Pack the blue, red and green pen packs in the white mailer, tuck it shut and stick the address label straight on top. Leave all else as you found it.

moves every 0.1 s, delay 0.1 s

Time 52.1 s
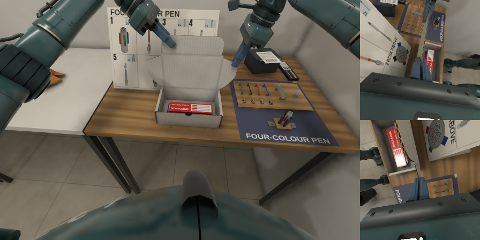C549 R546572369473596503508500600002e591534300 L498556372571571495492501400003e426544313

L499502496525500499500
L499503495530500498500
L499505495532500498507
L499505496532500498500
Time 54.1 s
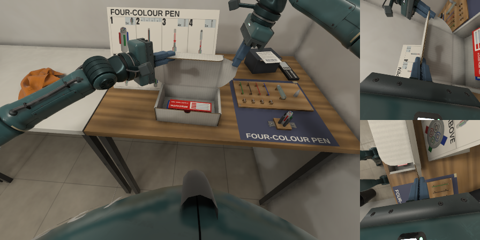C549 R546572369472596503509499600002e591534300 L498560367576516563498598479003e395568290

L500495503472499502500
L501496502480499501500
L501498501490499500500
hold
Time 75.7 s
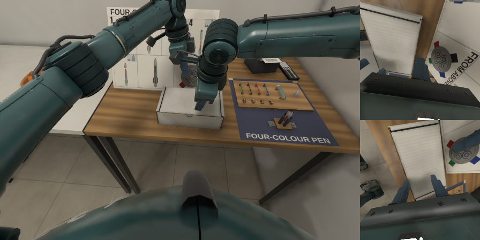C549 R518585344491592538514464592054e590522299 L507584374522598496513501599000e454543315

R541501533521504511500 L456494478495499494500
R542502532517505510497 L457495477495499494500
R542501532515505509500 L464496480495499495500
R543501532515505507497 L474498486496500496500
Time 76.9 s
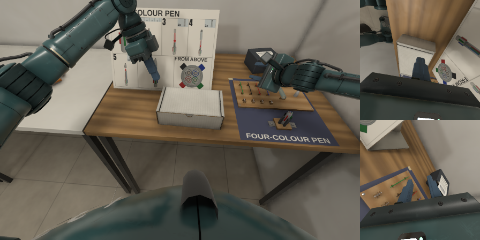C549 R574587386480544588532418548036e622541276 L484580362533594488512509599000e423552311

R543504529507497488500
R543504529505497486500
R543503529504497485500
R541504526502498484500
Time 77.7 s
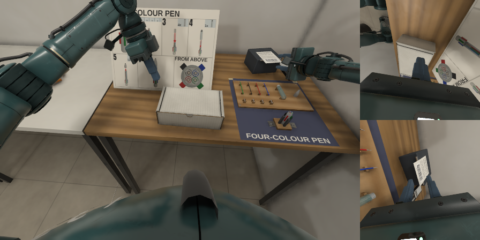C549 R607590408488541591495409540033e610539289 L484580362533594488512509599000e423552311

R501499500
hold
hold
hold
R497505505
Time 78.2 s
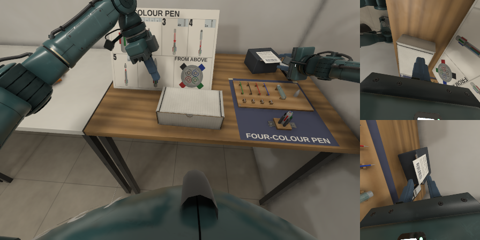C549 R607590408489541591495409540033e610538289 L484580362533594488512509599000e423552311

R494510510500501500500
R494508513
R497502514
R499498514
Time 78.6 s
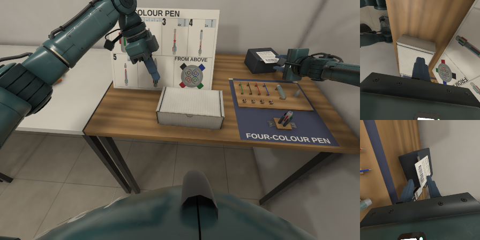C549 R606593411489541591495409540033e605541292 L484580362533594488512509599000e423552311

R498497512
R499497507
hold
hold
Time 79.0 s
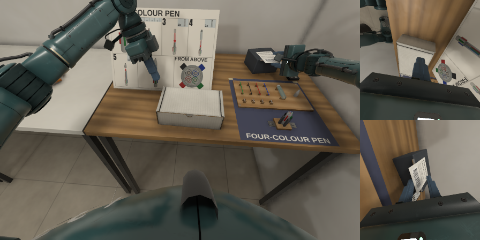C549 R605592416489541591495409540033e598543297 L484580362533594488512509599000e423552311

R500500500500500500497
hold
R500500500500500500497
hold
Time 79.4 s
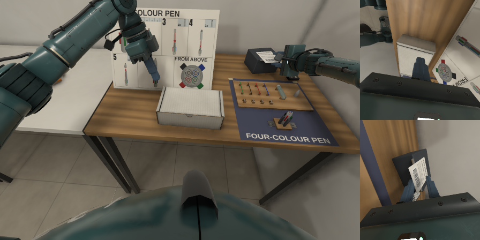C549 R605592416489541591495409540030e597543297 L484580362533594488512509599000e423552311

R500500500500500500497
hold
R500500500500500500497
hold
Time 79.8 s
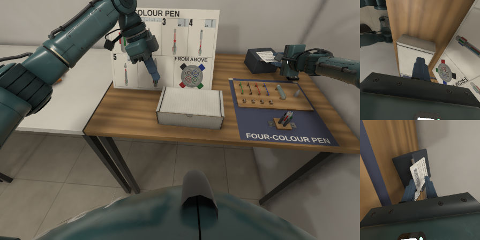C549 R605592416489541591495409540024e597543297 L484580362533594488512509599000e423552311

R500500500500500500497
hold
R500500500500500500497
hold
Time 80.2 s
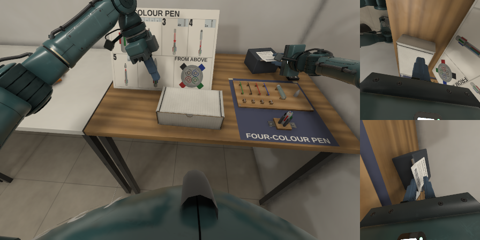C549 R605592416489541591495409540015e597543297 L484580362533594488512509599000e423552311

R500500500500500500497
hold
R500500500500500500497
hold
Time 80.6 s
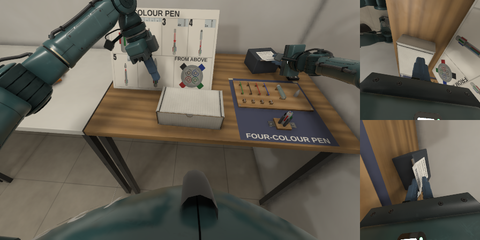C549 R605592416489541591495409540012e597543297 L484580362533594488512509599000e423552311

R500500500500500500497
hold
R500500500500500500497
hold
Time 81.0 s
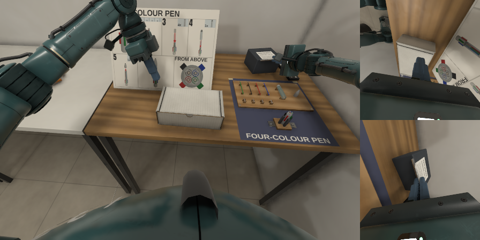C549 R605592416489541591495409541000e597543297 L484580362533594488512509599000e423552311

R500498500
R500492496
R501484492
R502480489
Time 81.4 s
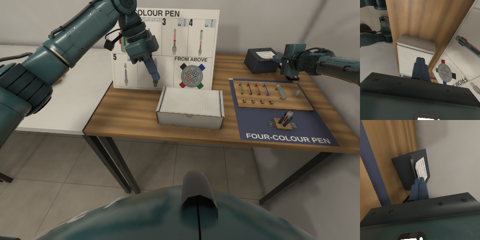C549 R605590416489541591495409540000e599541296 L484580362533594488512509599000e423552311

R501480489
R501482491
R501484493
R500491496
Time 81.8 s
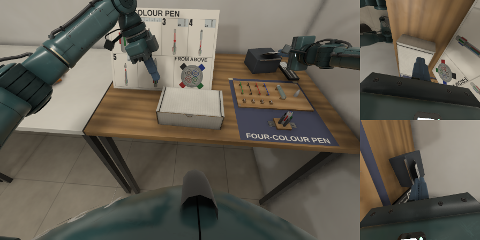C549 R606582411489541591496409540000e606532292 L484580362533594488512509599000e423552311

R500497498
hold
hold
hold
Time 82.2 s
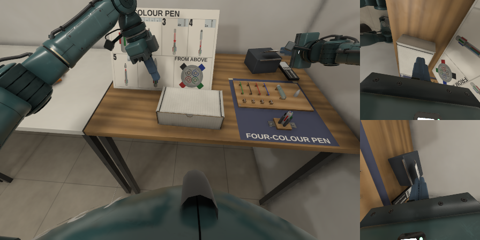C549 R606579410489541591495409541000e607529290 L484580362533594488512509599000e423552311

hold
R489500493500501500500
R477501484
R467500477500502500500
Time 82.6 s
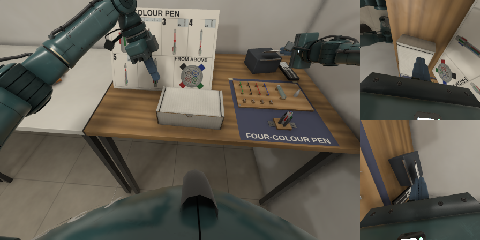C549 R604580409490541591496409541000e608529289 L484580362533594488512509599000e423552311

R461500473500503500500e516497484
R458499472501503500500e512498488 Le499497501
R458500471501503500500
R458501471500503500500
